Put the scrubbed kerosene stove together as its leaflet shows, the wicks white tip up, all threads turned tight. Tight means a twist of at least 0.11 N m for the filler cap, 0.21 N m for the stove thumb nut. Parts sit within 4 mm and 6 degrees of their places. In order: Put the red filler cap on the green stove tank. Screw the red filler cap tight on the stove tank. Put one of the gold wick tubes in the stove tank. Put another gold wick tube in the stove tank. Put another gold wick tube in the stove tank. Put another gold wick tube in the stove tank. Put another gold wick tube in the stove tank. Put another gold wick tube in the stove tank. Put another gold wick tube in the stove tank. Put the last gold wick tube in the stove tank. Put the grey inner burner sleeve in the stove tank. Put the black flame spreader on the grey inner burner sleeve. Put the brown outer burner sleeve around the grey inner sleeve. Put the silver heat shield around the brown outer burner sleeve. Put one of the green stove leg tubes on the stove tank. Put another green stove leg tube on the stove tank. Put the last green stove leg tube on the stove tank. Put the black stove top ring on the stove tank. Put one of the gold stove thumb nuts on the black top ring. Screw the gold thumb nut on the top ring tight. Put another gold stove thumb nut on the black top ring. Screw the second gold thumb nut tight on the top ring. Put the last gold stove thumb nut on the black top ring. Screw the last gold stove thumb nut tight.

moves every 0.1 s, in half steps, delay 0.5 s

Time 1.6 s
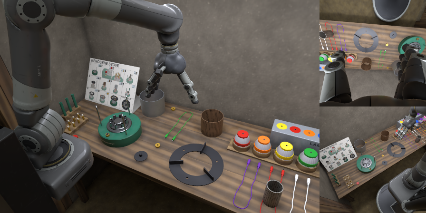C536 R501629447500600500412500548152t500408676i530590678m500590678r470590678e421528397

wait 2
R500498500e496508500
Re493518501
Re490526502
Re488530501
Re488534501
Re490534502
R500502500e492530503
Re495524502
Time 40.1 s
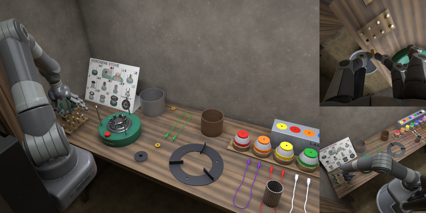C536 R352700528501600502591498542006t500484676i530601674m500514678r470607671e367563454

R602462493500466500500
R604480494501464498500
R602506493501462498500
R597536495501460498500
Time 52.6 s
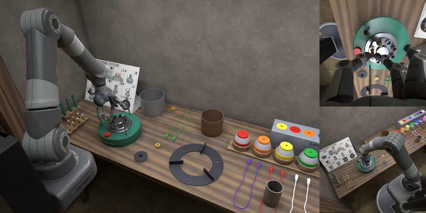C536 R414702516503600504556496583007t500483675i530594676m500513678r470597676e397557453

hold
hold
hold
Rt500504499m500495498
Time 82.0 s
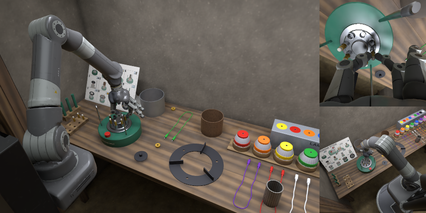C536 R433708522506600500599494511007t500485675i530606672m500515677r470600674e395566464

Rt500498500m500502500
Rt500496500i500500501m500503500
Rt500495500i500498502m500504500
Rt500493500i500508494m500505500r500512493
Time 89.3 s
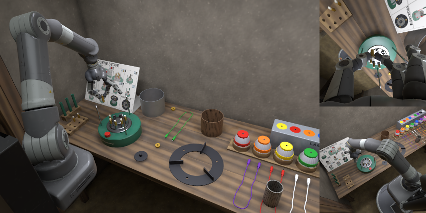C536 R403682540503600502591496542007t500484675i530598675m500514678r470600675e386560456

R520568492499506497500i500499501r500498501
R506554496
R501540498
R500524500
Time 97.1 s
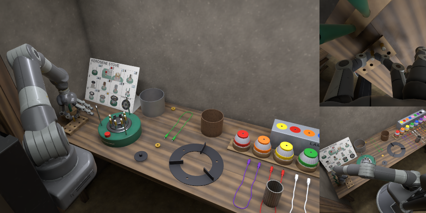C536 R346724552500600500596500528007t500483675i530616664m500513678r470616664e357594475

R589442480499452497500
R587446479499454497500i500496502r500494503
R590450478498456499500r500494503
R594454478498458499500
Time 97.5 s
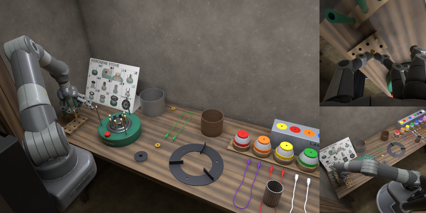C536 R352714550502600501592498538006t500483675i530607670m500513678r470607670e360585471

R598456480501458498500i500498500r500497501
R596462479501456498500
R598466478498456499500i500497501
R601474477498454499500
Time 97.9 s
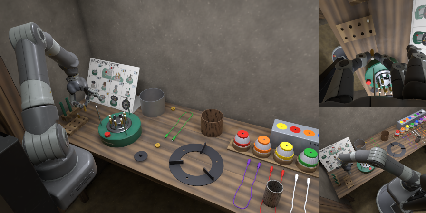C536 R373699546502600503570497572006t500483675i530599675m500513678r470598675e374572466

R604486476501448498500
R599504476501442498500
R591524479500440500500
R567544487500452500500
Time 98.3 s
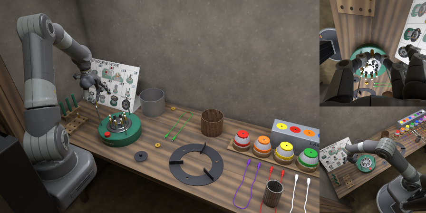C536 R391691542502600504546496589006t500483675i530597675m500513678r470594676e388563460

R542556492500468500500
R516554495500482500500
R505542498503494499500
R501524498
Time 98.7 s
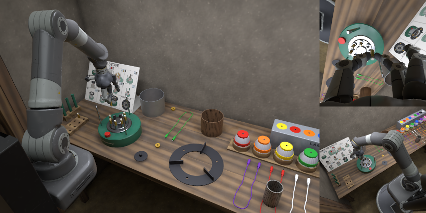C536 R416688536500600505502495600006t500483675i530595676m500513678r470594676e401559456

R501510498
R499502502500500500500
hold
R500500500
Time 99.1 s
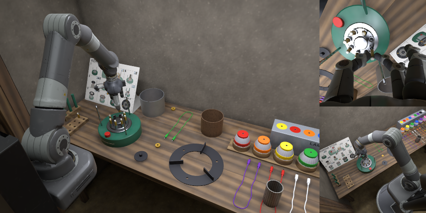C536 R424699535499600505481495598006t500483675i530595676m500513678r470594676e411563459

hold
hold
R498502499498500499500
R497506501496500498500
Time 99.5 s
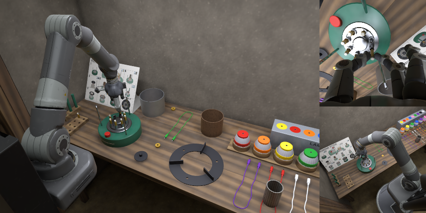C536 R424701535499600505481495598006t500483675i530595676m500513678r470594676e411565460

R497518501
R500528500
R501530498
R500524500
R500514500
hold
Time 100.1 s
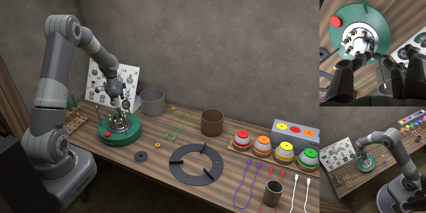C536 R424702535500600505481495598006t500483675i530595676m500513678r470594676e410565461

hold
hold
Rt500504499m500494498
R500502500t500500499m500499500
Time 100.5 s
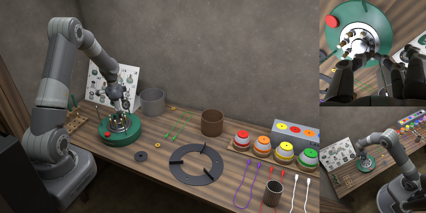C536 R424708535500600504481496598006t500483675i530595676m500513678r470594676e411568464

Rt500498500m500501500
R500502500t500497500m500503500
Rt500496500m500504499
Rt500493500i500508496m500508499r500509496
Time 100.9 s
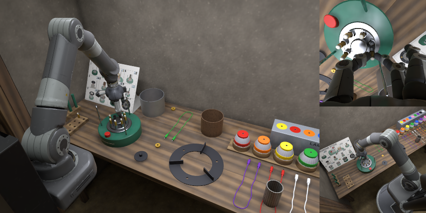C536 R424708535500600504481496598006t500483675i530595676m500513678r470594676e411568464

Rt500496500i500519490r500517491
Ri500520488r500517490
R500496500t500496500i500515489m500505500r500516489
R500476500t500493500i500510492m500506500r500514490
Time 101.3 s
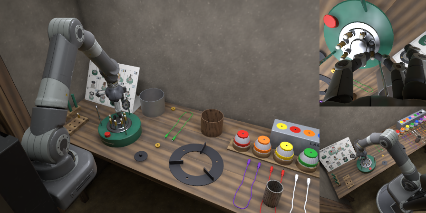C536 R424708535500600504481496598010t500481676i530595676m500514679r470594676e411569464

R497452501497500501500i500509493r500510492
R482430504497506501500i500506495r500507495
R462420512500514500500i500503497
R436438521500518500500
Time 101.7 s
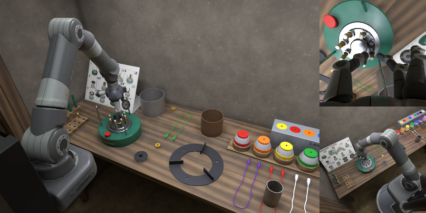C536 R424709535500600504481496598022t500476676i530609670m500522678r470606671e411569464

R415464531498520499500r500501499
R403492536497520501500
R401508537497520501500
R402520534498518499500
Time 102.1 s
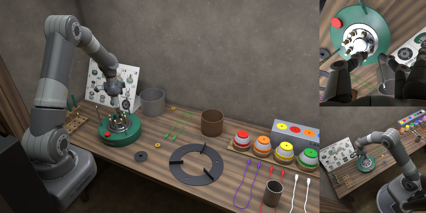C536 R422699535500600503483497598034t500470676i530623658m500528678r470622659e409564460

R402526534500516500500
R402534534500516500500e444536530
R407540534500516500500e444542532
R410544533502516501500e448546532
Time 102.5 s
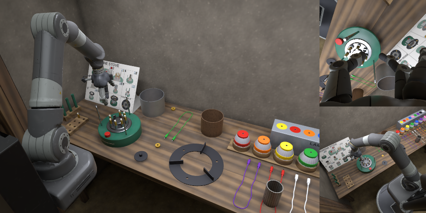C536 R405690541500600503497497600035t500469676i530624657m500528678r470625657e399562460

R410548531501516503500
R416552529499516502500
R421554527500516500500
R432552524502514501500
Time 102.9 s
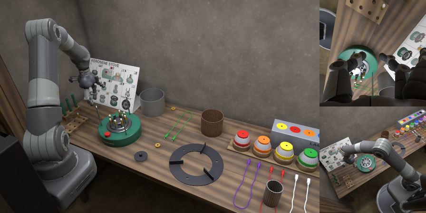C536 R384695548501600501511499599035t500469676i530624657m500528678r470625657e388570467

R446548518502512501500
R468542511
R484536505502502501500
R494522504
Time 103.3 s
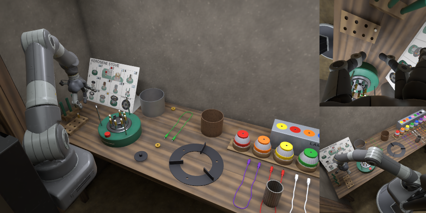C536 R364705555500600500524500597035t500469676i530624657m500528678r470625657e376581474

hold
R502502501
hold
hold
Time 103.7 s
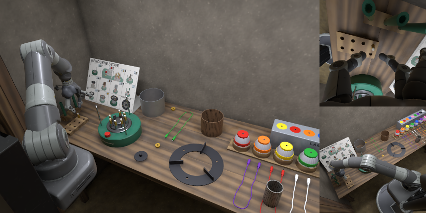C536 R352716559501600500532500595035t500469676i530624657m500528678r470625657e369593479

hold
R500518500t500504500m500497500
R501536503m500496500
R502538501t500505500
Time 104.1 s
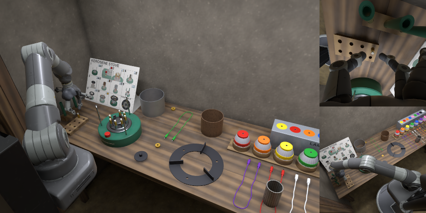C536 R351719560500600500532500595035t500469676i530624657m500528678r470625657e368595480

R500528500t500504500m500496500
R500512500t500504500m500496500
Rt500504500m500496500
R500500500t500504500m500496500
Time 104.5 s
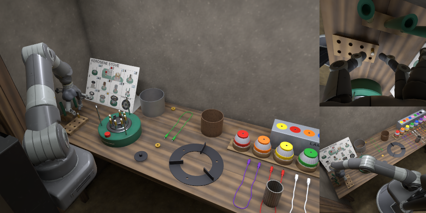C536 R351722560500600500532499595033t500471676i530624657m500527678r470625657e368595480

Rt500504500m500496500
Rt500504500m500496500
Rt500504500m500496500
Rt500504500m500496500
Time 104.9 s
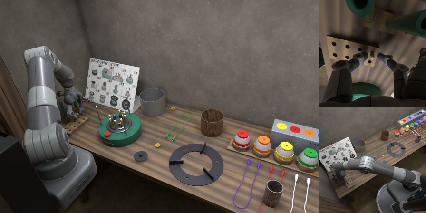C536 R351727560500600500532500595024t500475676i530624657m500523678r470625657e368599482

Rt500504500m500496500
Rt500504500m500496500
Rt500501499m500498499r500499501
R500498500t500503498i500497503m500494497r500495504
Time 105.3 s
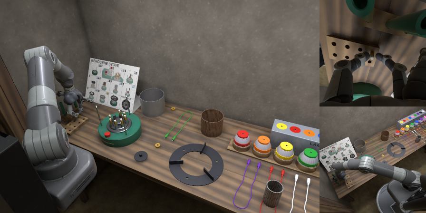C536 R351727560500600500532499595014t500480676i530624657m500517678r470625657e368599482

R500482500t500506497i500493506m500489495r500493506
R503464499i500493506r500492506
R512450495502498501500t500506498i500492506r500492506
R523444489502494501500i500492506r500492506
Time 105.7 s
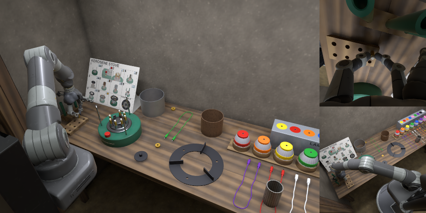C536 R351727560500600500532499595008t500483676i530624657m500515678r470625657e368599482

R546436481501484498500i500492505r500492505
R566430471501476498500t500506498i500492505r500492505
R578432465500476500500i500492505r500492505
R583436464500476500500i500492505r500492505
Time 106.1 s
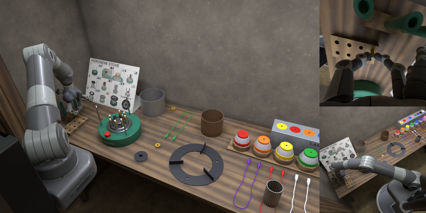C536 R351723560500600501532499595007t500483675i530619662m500514677r470618662e368597481

R586442463498476499500i500492505r500492505
R589444462498478499500i500491504r500492504
R591450461500478500500
R592456459500476500500i500495502
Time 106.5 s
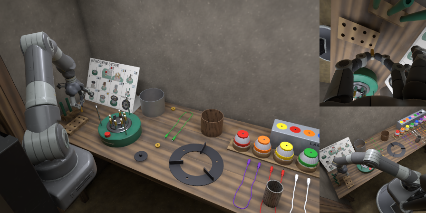C536 R363707555500600503519497598007t500483675i530608669m500514677r470607669e375583475

R595466458500476500500r500498501
R597476459500474500500
R597494459500470500500
R591516461500470500500
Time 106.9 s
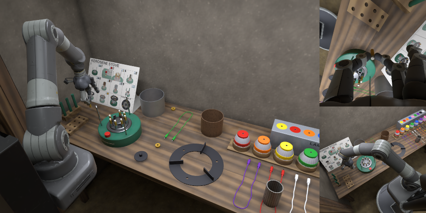C536 R382694547500600504501496600007t500483675i530598675m500514677r470598675e387569466

R566542471500476500500
R540558482501482498500
R517558493501490498500
R505544498500496500500
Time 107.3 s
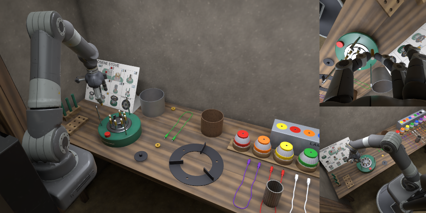C536 R400688539499600505484495599007t500483675i530595676m500514677r470595676e399560457

R503524499
R501510498
R500502500
hold
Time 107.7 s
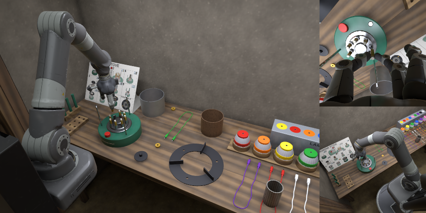C536 R415695533498600505466495594007t500483675i530595676m500514677r470595676e408560456

hold
hold
R501504498
R501508498498500499500
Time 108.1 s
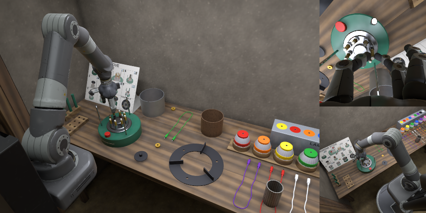C536 R416701532498600505464495593007t500483675i530595676m500514677r470595676e409563459

R501518498
R500526500
R500528500
R500524500
R498514499
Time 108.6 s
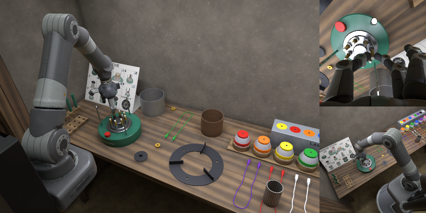C536 R416702532498600505464495593007t500483675i530595676m500514677r470595676e409563459

hold
R500500500
hold
Rt500505498m500493497
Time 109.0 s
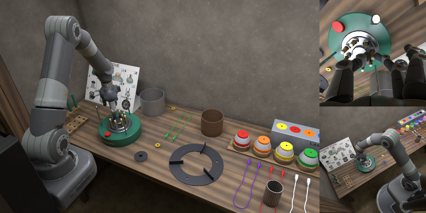C536 R416707532498600504464496593007t500483675i530595676m500514677r470595676e409566462

R500502500t500502499m500498499
Rt500499500m500501500
R500502500t500498500m500502500
Rt500496500m500503500
